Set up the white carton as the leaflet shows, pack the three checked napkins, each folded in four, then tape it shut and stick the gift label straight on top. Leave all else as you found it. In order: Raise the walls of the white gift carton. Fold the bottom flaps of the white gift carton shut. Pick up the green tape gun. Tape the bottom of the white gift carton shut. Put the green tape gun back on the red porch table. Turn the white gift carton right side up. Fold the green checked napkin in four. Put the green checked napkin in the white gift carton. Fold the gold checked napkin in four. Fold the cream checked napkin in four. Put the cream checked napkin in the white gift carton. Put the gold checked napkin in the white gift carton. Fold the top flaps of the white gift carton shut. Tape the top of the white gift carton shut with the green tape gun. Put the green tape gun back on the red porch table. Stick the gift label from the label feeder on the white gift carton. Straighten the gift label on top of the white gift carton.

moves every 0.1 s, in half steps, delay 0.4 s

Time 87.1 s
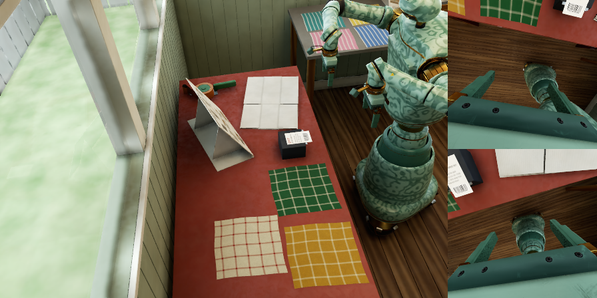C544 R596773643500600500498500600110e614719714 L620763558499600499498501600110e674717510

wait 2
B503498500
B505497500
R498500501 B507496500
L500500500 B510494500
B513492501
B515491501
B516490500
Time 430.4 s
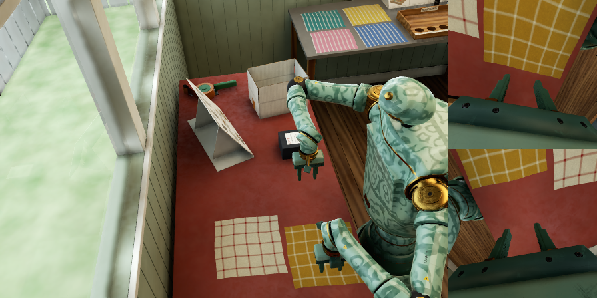C544 R553795509500600500400500495048e553739584 L558809419501600500600499505050e600755362

B502509499
hold
hold
hold
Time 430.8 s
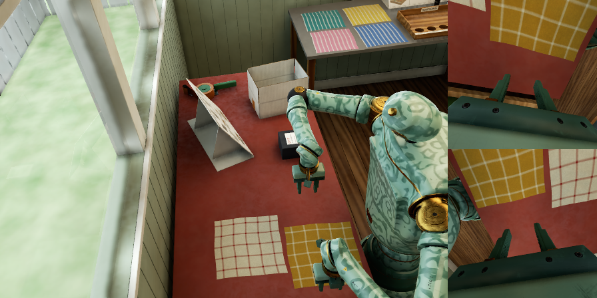C544 R551795494500600501400500497048e552739568 L555809404501600500600499503050e596755345

hold
R509524490 L506510516
R516548482500498500500 L510522532500498500497
R519556476 L511526536
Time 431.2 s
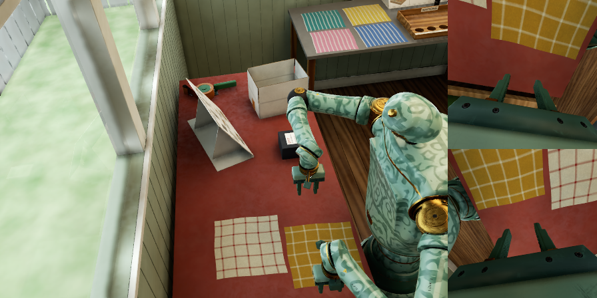C544 R551795493500600500400500497048e551739566 L555809403501600500600499503050e595755343

R519556476500498500500 L512526537
R519554476 L512526537500498500500
R519554476500498500497 L512526539
R519554476499498502500 L512526537
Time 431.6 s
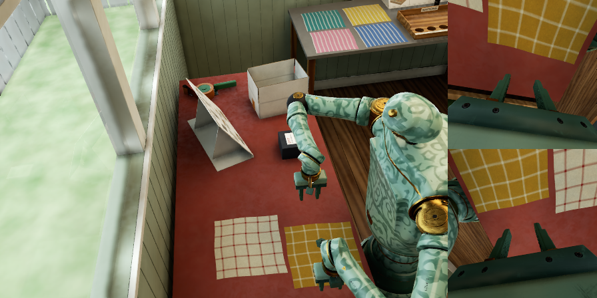C544 R553802490500600500400500496048e550742563 L556812407500600500600500504047e593757344

R519552478e504548478 L511526534501498502500
R513544485 L509528526
R504538493 L506528516500500500500
R503534497 L501530511
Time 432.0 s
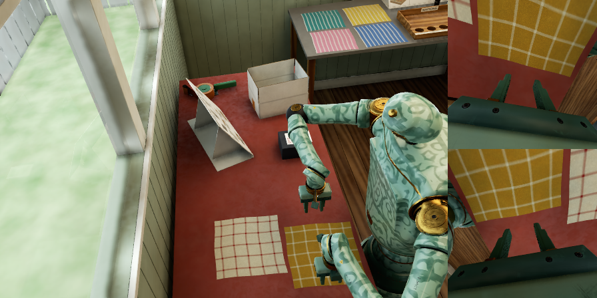C544 R557815485500600501400500494045e549751557 L559819416501600500600499505047e588762349

R503532497 L502530509
R503534497 L504530509
R503530497 L504526509
R501518498 L503514505
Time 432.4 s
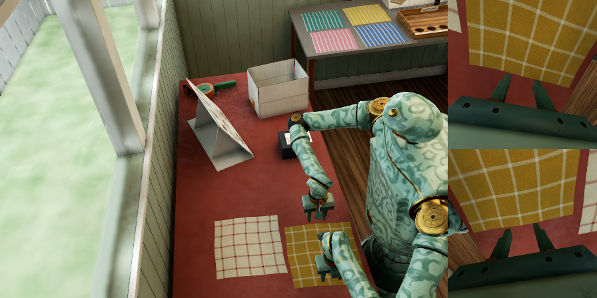C544 R559824482500600500400500494045e550760554 L560825421500600500600500506047e585767353

R500506500 L501504502
hold
hold
L500500500
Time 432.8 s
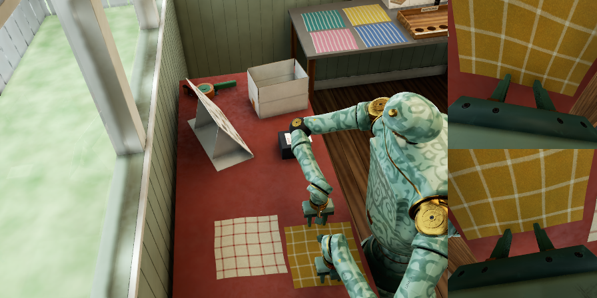C544 R560831481500600500400500494045e552765553 L561831423500600500600500506047e585771355

R504504501 L501504498
R506508502 L500508500
R504510501 L500510500
R502510501 L502510501
R500508500 L502508501
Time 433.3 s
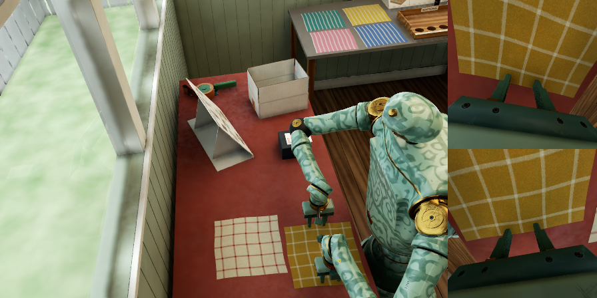C544 R560832481500600500400500494045e552766553 L560832423500600500600500506047e585772355

R501506498 L502508501500500500497
L502506501
hold
R502506501500500500500
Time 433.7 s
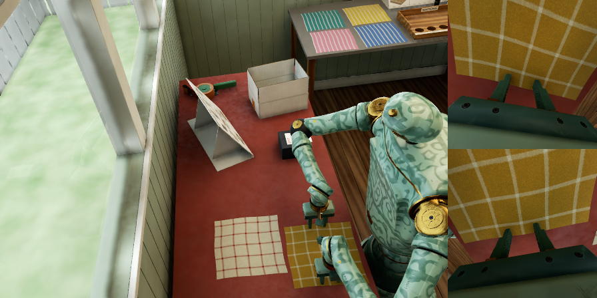C544 R560834482500600500400500494045e552768553 L560834423500600500600500506047e586773355

R502504501 L502504501
hold
R500504500500500500493 L502504499501500498495
hold
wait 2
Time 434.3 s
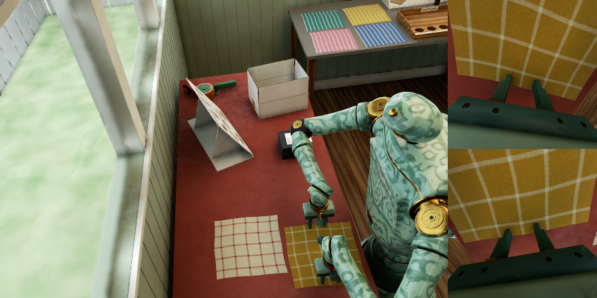C544 R560834481500600500400500494045e552768553 L560834423499600500600501506044e586773355

R502504501500500500495 L500504500500500500495
hold
R500504500500500500495 L502504499501500498494
hold
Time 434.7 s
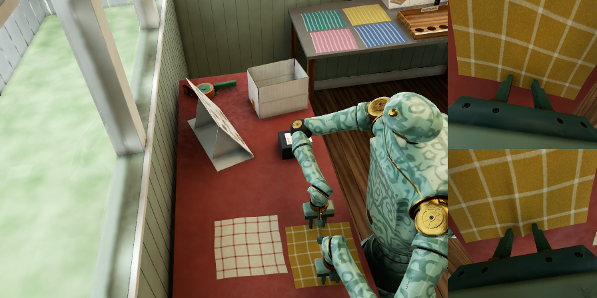C544 R560834481500600500400500494039e552768553 L560834423500600500600500506039e586773355

R500504500500500500494 L502504501500500500495
hold
R502504501500500500495 L502504501501500498495
hold
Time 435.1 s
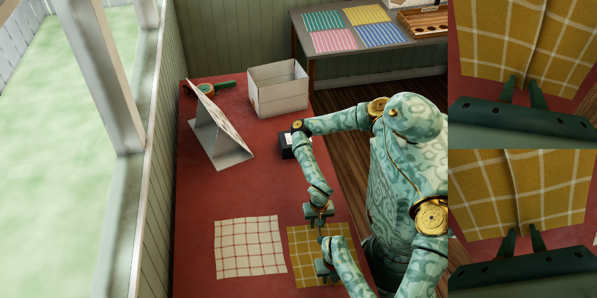C544 R560834481500600500400500494029e552768553 L560834423500600500600500506028e586773355

R500504500500500500495 L500504500500500500494
hold
R500506500500500500495 L502504499500500500496
hold
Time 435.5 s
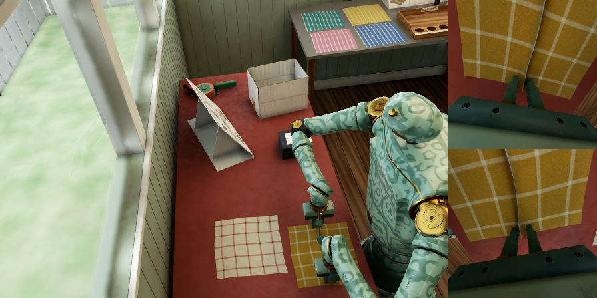C544 R560834481500600500400500494018e552768553 L560834423500600500600500506019e586773355

R500504500500502500497 L502504501501500498497
hold
R499504502500500500495 L500504500500500500495
hold
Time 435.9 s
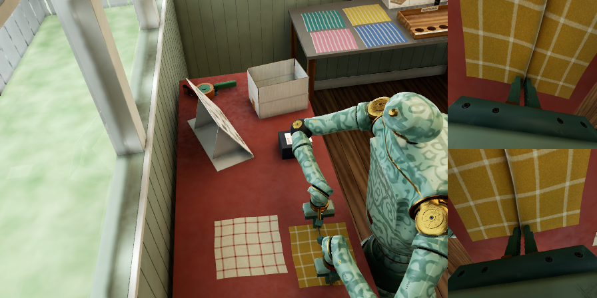C544 R561834481500600500400500493009e552768553 L560834423499600500600501506009e586773355

hold
hold
hold
R500506500
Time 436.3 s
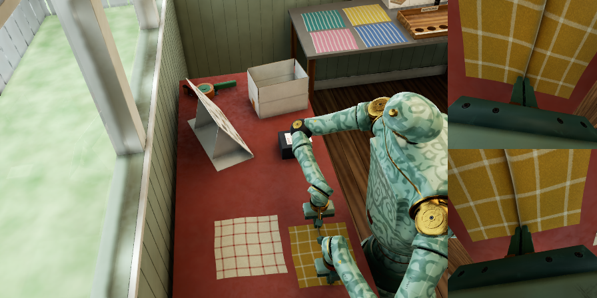C544 R561834481500600500400500494002e552768553 L561834423500600500600500506002e586773355

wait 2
R489488501 L490490499
R481472501 L480474498
R477464500 L477464500
R480462498 L479462500
R478462498 L477462500
R477462500 L475462499
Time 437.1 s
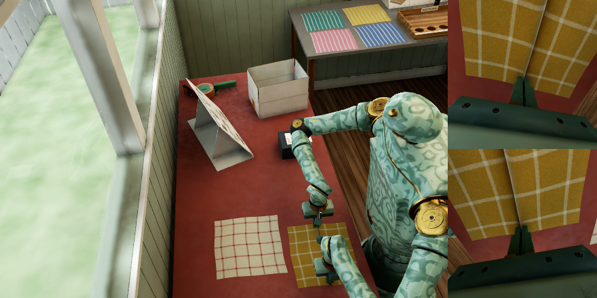C544 R559832481500600500400500494002e552767553 L559832423500600500600500506002e585772355

R477462500 L477462500
R477464500 L477464500
R471468500 L469470500
R461472499 L461474499
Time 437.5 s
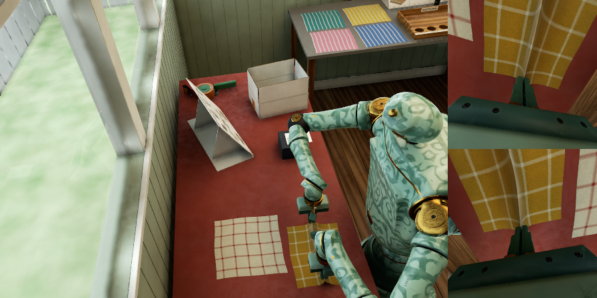C544 R554824481500600500400500494002e550761553 L554824423500600500600500506002e582768355

R456474500 L459474499
R458474501 L459474499
R459474499 L459476499
R457474498 L457476498
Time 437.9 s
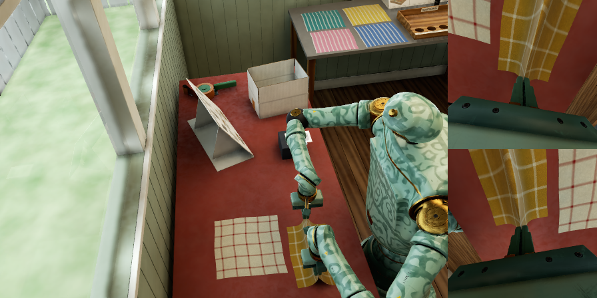C544 R547816481500600500400500494002e549755554 L547816423500600500600500506002e578763356

R457474498 L457476498
R458474501 L457474498
R458474501 L457474498
R461476499e496494491 L461476499
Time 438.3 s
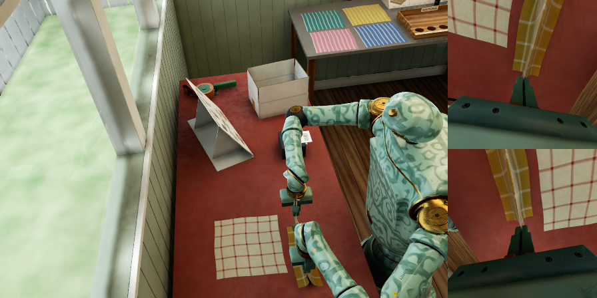C544 R538811481500600500400500494002e548751553 L538811422500600500600500506002e574760359

R477484500 L477486500
R494494500 L494496500
hold
R502500501
